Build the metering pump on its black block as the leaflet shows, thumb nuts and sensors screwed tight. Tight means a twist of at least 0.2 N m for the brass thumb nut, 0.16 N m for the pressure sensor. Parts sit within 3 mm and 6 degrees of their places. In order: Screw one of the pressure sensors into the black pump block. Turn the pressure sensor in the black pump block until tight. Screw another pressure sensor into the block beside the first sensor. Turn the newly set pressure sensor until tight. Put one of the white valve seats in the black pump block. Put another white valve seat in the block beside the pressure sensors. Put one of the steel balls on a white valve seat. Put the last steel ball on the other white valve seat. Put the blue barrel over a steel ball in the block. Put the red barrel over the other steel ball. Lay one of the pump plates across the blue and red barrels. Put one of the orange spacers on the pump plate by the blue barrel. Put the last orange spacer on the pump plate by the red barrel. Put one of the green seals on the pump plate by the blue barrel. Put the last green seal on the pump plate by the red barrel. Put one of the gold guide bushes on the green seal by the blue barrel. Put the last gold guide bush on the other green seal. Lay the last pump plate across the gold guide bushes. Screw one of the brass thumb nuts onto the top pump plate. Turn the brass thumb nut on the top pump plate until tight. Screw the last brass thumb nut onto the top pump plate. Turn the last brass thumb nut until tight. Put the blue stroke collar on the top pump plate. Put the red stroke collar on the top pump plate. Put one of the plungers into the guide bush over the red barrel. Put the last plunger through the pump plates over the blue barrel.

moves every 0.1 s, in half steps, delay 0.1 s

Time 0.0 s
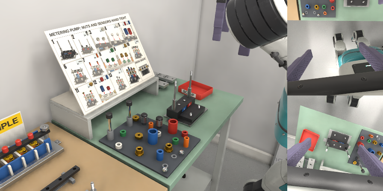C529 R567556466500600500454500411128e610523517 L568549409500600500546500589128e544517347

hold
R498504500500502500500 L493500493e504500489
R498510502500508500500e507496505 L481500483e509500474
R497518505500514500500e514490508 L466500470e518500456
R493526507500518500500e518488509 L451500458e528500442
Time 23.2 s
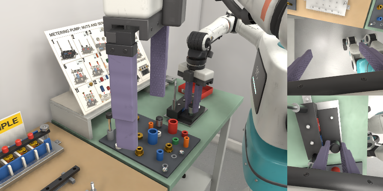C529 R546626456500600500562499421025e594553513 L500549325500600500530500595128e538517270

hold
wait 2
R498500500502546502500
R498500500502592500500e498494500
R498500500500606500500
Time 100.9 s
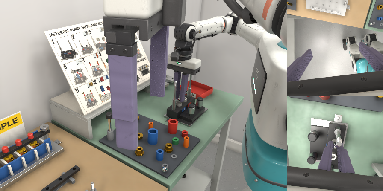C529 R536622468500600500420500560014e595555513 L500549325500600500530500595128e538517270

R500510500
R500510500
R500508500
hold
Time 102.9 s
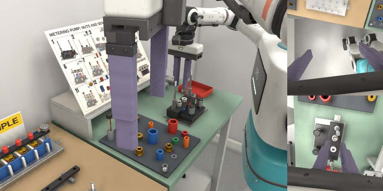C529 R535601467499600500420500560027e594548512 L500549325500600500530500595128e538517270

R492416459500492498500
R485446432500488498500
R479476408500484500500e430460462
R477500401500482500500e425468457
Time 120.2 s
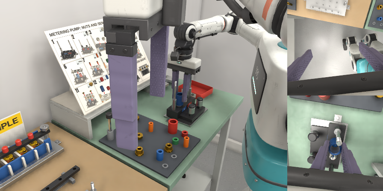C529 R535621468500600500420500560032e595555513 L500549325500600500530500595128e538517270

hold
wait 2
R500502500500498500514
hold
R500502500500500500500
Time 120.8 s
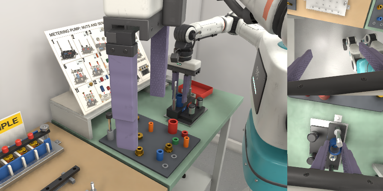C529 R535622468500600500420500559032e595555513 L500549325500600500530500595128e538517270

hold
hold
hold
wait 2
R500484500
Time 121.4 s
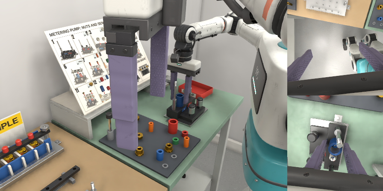C529 R535622468500600500420500559046e595555513 L500549325500600500530500595128e538517270

R500464500
R502444498
R506430491e499470496
R527430468
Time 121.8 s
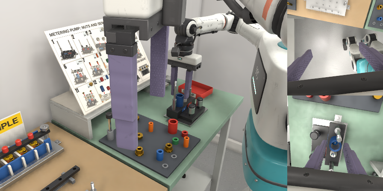C529 R536613467500600500419500559046e595551513 L500549325500600500530500595128e538517270

R544440443
R546468422
R533496408
R497524409
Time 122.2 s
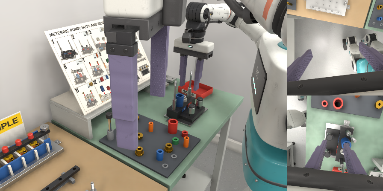C529 R544603453499600501420499559046e589544510 L501549325500600500530500595128e538517270

R462542418e407486459
R441550436
R433552456
R442550472
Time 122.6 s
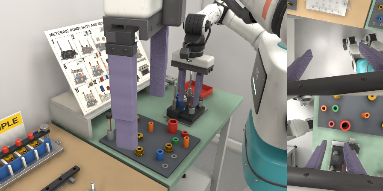C529 R535611437500600501419500559046e570544502 L500549325500600500530500595128e538517270

R454544482
R470536491
R485528495
R496516499
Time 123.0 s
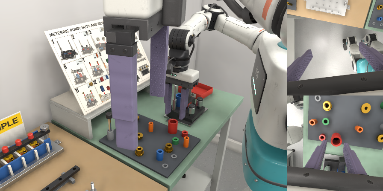C529 R526620434501600500420500559046e564548499 L500549325500600500530500595128e538517270

hold
hold
hold
R498512498
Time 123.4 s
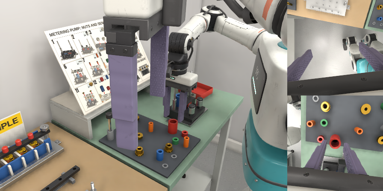C529 R526621434500600500419500559046e564548499 L500549325500600500530500595128e538517270

R498524498
R500530500
R500528500
R500524500
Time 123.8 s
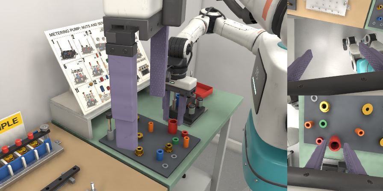C529 R526625434500600500419500559046e563550499 L500549325500600500530500595128e538517270

R500520500
R500514500
R500508500
hold
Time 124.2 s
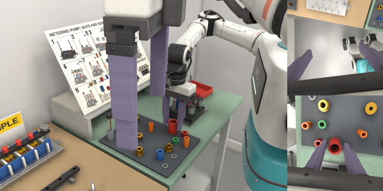C529 R526630434500600500420500559046e563553499 L500549325500600500530500595128e538517270

hold
R500500500500500500460
R500500500500500500460
R500500500500500500460
R500500500500500500460
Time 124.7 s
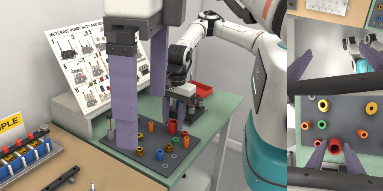C529 R526630434500600500419500559034e563553499 L500549325500600500530500595128e538517270

R500500500500500500490
R500500500500500500490
R500500500500500500490
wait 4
R502484500
R504466501e509476504
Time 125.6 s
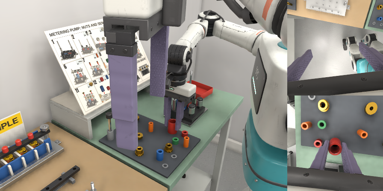C529 R526630434500600500419500559033e563553499 L500549325500600500530500595128e538517270

R507446507
R515432515
R530424529
R543422543
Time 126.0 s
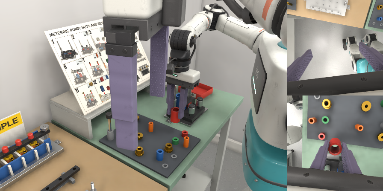C529 R530615438499600500420500559033e570545502 L500549325500600500530500595128e538517270

R550434560
R551450574
R541470588
R531490598e594522533
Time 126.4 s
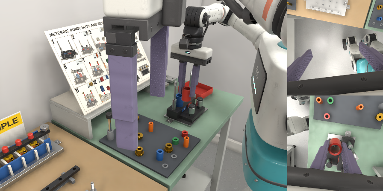C529 R541603453499600499419500559033e589546511 L500549325500600500530500595128e538517270

R516506597e582524523
R503520589
R495530572
R492534552
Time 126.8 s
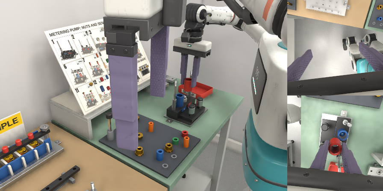C529 R543606470500600499420500559033e602550514 L500549325500600500530500595128e538517270

R493530530
R496524513
R499514504
R500504502
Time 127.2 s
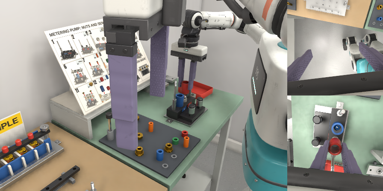C529 R542612476500600500419500559033e606554515 L500549325500600500530500595128e538517270

hold
hold
R500506500
R500514500
R500516498
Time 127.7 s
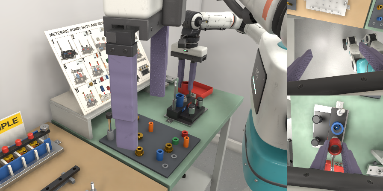C529 R542613476500600500419500559033e606554515 L500549325500600500530500595128e538517270

R500516500
R500516500
R500516500
R500516500
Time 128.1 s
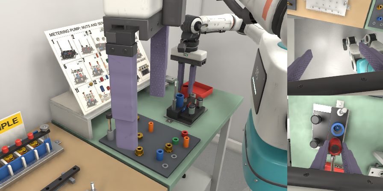C529 R542617476500600500419500559033e606555515 L500549325500600500530500595128e538517270

R500516500
R500516500
R500516500
R500512500
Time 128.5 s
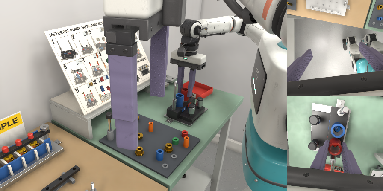C529 R542621476500600500420500559033e606556515 L500549325500600500530500595128e538517270

R500508500
hold
hold
hold
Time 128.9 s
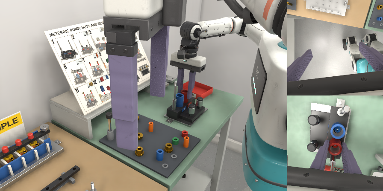C529 R542622476500600500420500559033e607557515 L500549325500600500530500595128e538517270

R500502500500500500514
R500502500500500500512
hold
hold
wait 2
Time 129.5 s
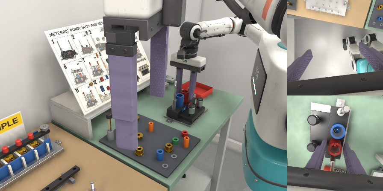C529 R542622476500600500420500559045e607557515 L500549325500600500530500595128e538517270

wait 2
R500484500
R500464500
R500444500
R496430503500502500515
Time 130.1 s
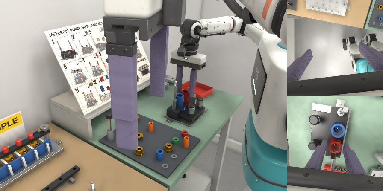C529 R542617476500600500419500559045e606555515 L500549325500600500530500595128e538517270

R486430521500514498500e491476498
R475438539500526498500e487478496
R469458551500532500500e489482496
R468478555500536500500e489494498
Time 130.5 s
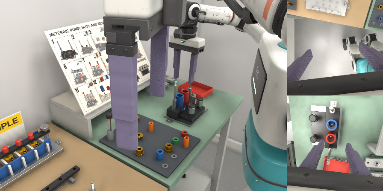C529 R538602482500600500428500570060e604551514 L500549325500600500530500595128e538517270

R470488557500536500500e487500498
R470494557502536500500e487498498
R472500556502536500500e494496499
R476502557502536500500
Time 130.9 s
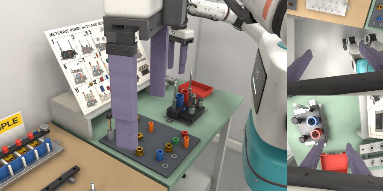C529 R532600495501600499451501587060e602550514 L500549325500600500530500595128e538517270

R477502559502536502500
R479506559502536502500
R481508559502536502500
R483510558500536500500
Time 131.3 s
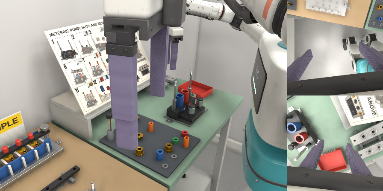C529 R528600507500600500473500596060e600550514 L500549325500600500530500595128e538517270

R485510560500536500500
R487512561502536502500
R489514561502536502500
R491516561502536500500
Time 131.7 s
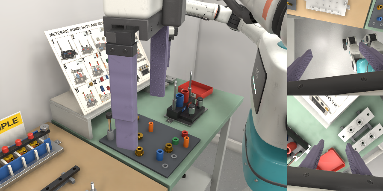C529 R524603522500600499505501600060e597551513 L500549325500600500530500595128e538517270

R493520562502534500500
R495522562500534502500
R498524564500536502500
R498528564502536500500
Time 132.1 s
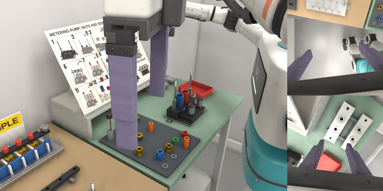C529 R523608536500600499532501595060e593552513 L500549325500600500530500595128e538517270

R499530561502534500500
R503534557502530500500
R503536546502526500500
R503538536502520502500
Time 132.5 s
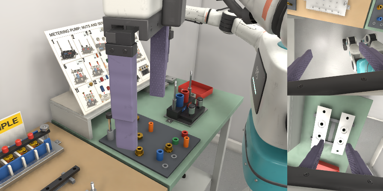C529 R524615549501600499555500584060e588554512 L500549325500600500530500595128e538517270

R502534522502512502500
R500524512
R499512504500502500500
hold
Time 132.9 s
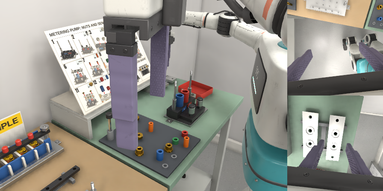C529 R524621553500600500561500579060e586557511 L500549325500600500530500595128e538517270

hold
hold
R500512498502498500500
R499524496500494500500
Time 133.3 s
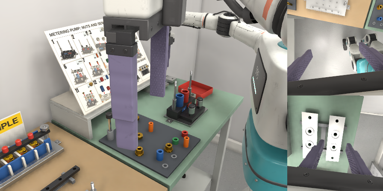C529 R524622553500600500562500579060e586557511 L500549325500600500530500595128e538517270

R502532498e504502499
R500534500e504502499
R498530498e502510500
R500526500
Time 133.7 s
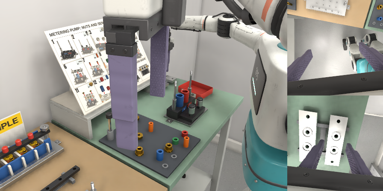C529 R524630552500600500560500580060e587558512 L500549325500600500530500595128e538517270

R500524500
R500518500
R500512500
R500508500
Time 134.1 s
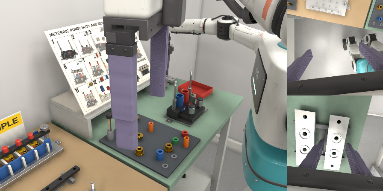C529 R524634552500600499560500580060e587560512 L500549325500600500530500595128e538517270

hold
hold
R500500500502500500460
R500500500502500500460
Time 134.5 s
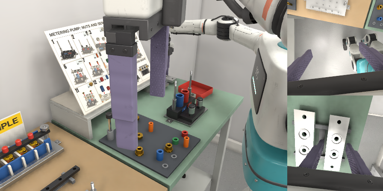C529 R524634552500600500560500580060e587560512 L500549325500600500530500595128e538517270

R500500500500500500460
hold
hold
R500500500500500500490
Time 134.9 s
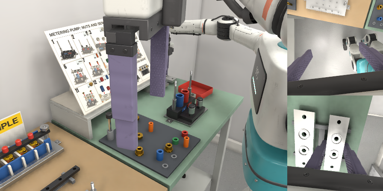C529 R524634552500600500560500580046e587560512 L500549325500600500530500595128e538517270

R500500500500500500490
R500500500500500500490
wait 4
R502484498500498500500
R503466493500496500500
R509446482500490502500
R517432470500482500500
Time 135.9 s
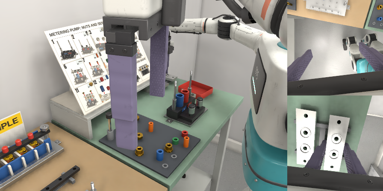C529 R525630551500600500558500582046e590558513 L500549325500600500530500595128e538517270

R524430457500474500500
R528434446498468500500
R531440439498464498500
R529446438498464498500
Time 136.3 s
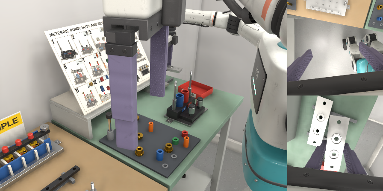C529 R530615541499600501539499592046e602554514 L500549325500600500530500595128e538517270

R527454438498464498500
R525460436498464498500
R521462437498464498500
R520464435498464498500
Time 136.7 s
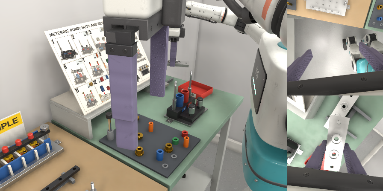C529 R536605527500600501512499599046e609554515 L500549325500600500530500595128e538517270

R518466435500464500500
R516470436500464500500
R512472435498462498500
R510474435498464498500
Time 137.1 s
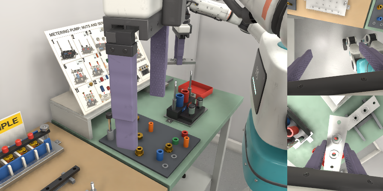C529 R539598513499600501484499599046e611553515 L500549325500600500530500595128e538517270

R508476433498464498500
R508476433498464498500e491482498
R504478434500464500500
R504482434500464500500
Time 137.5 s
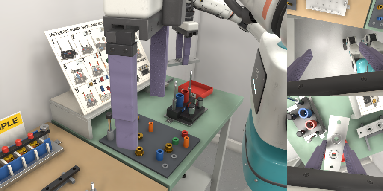C529 R540593498500600500457500590046e609550514 L500549325500600500530500595128e538517270

R501484433498464498500
R498486433498466500500
R496492438500466500500
R497496442500468500500
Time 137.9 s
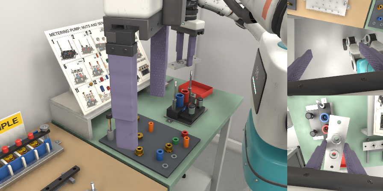C529 R540590483500600501434499575046e603547513 L500549325500600500530500595128e538517270

R495500450498474500500
R495506460498480500500
R497512474500486500500
R499514484500492500500
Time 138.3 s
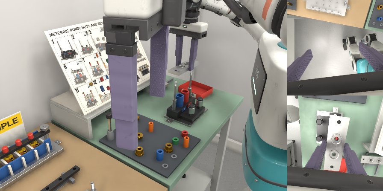C529 R539591473500600500421499561046e599546513 L500549325500600500530500595128e538517270

R499510492
hold
hold
hold
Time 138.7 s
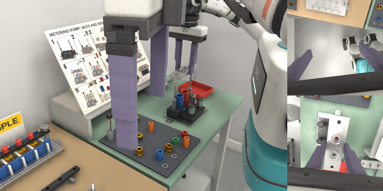C529 R539593472500600500420500559046e598546513 L500549325500600500530500595128e538517270

R500504502
R500510502
R502512500
R502512500
R500512500
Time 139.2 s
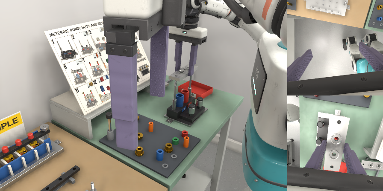C529 R539595472500600500420499560046e599548513 L500549325500600500530500595128e538517270

R500512500
R500510500
R500506500
R500502500
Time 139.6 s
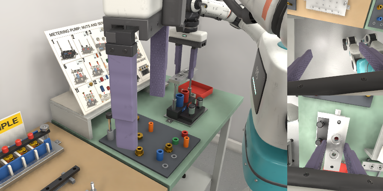C529 R539598472500600500420499560046e599549513 L500549325500600500530500595128e538517270

hold
hold
R500510500
R500522500
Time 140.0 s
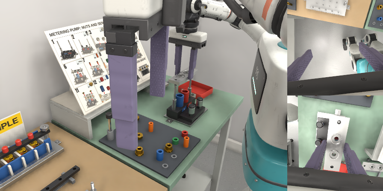C529 R539599472500600500420499560046e599549513 L500549325500600500530500595128e538517270

R502532500e506504501
R500538500
R500540500
R500538500
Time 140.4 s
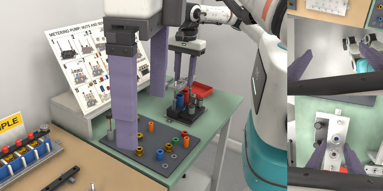C529 R539607472500600500420500560046e600551514 L500549325500600500530500595128e538517270

R500532500
R500526500
R500522498
R502516500
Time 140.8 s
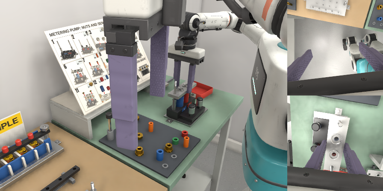C529 R539614472500600500420500560046e601553514 L500549325500600500530500595128e538517270

R500512500
R500508500
hold
hold
R500504500500500498514
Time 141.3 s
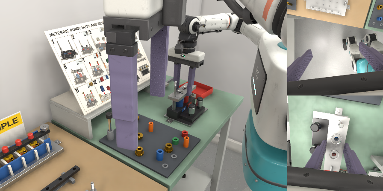C529 R539616472499600500420499559046e601554514 L500549325500600500530500595128e538517270

R500504500500500498512
hold
R500502500500500500500
hold
